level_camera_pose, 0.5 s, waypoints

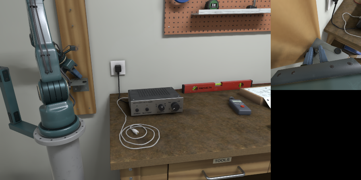R -320 268 1001, 40 76 50, 78 0 -63, 19. Camera 1271, -1 34 94, 100 3 0
R420567500540576550578500437019

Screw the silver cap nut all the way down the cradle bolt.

R420567500510576564599500484019
